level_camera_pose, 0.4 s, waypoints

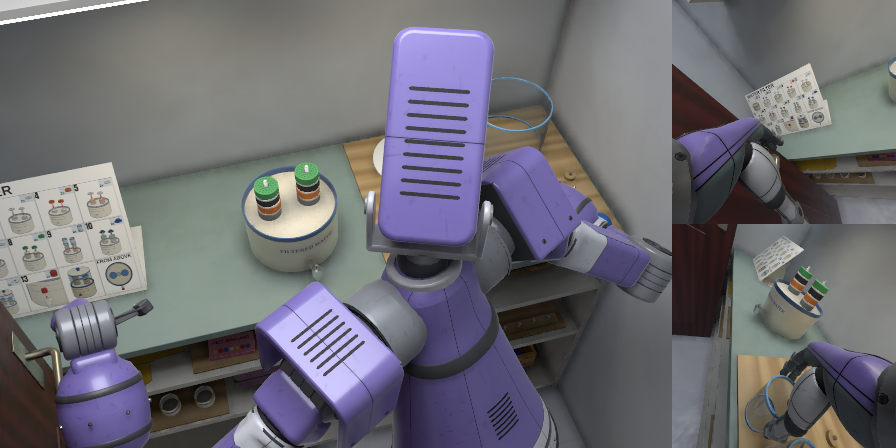R 201 1216 934, 0 100 0, -92 0 39, 67, tips 15 6 125, 24 88 126, 6 88 126, -10 40 66. L -415 995 557, 0 100 0, 67 0 -74, 96, tips 15 12 123, 21 -106 124, 4 -106 125, -13 -107 122. Base. Camera 1307, -2 78 63, 100 3 0
R550804484500600500408500539067t500500500i500500500m500500500r500500500 L396749389500600500567500426096t500500500i500500500m500500500r500500500 B500500500

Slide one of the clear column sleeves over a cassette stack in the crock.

R550807484501600500408500539044t500512500i500488500m500489500
